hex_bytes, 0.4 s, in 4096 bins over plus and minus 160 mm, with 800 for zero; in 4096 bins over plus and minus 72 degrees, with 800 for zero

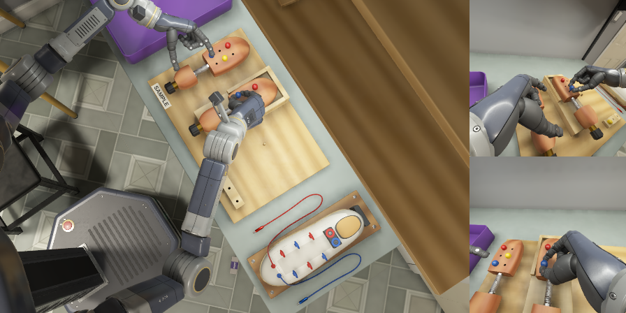R 27 1218 368, -26 78 56, 93 5 37, 5, tips 15 31 124, 17 57 126, 6 45 62, -10 43 56, -22 42 51. L -95 1193 461, 33 58 -75, -92 1 -40, 59, tips 15 4 125, 15 -97 125, 6 -44 74, -10 -40 66, -21 -39 60. Base. Camera 1329, 1 99 16, 100 -1 0

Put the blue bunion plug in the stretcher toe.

7F1812807800800800FFF80080080080080080080080080080080080080080080080080080080080080061F800800800800800800800800800800800800800800800800800800
